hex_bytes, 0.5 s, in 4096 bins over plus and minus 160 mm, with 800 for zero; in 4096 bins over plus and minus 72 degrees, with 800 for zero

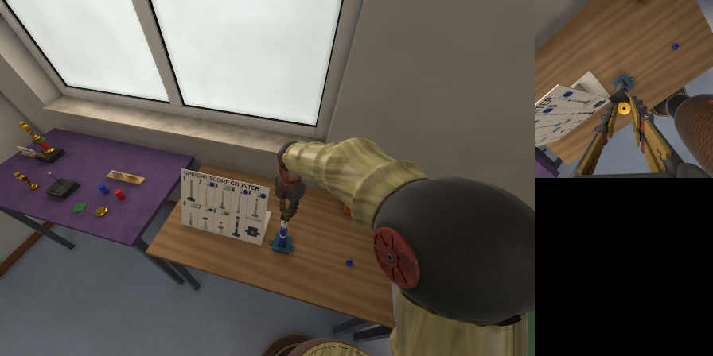R 70 676 412, 0 100 0, 64 0 -77, 26. Camera 991, 0 76 64, 100 0 0

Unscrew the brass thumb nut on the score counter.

8068037FE8037FE345B08
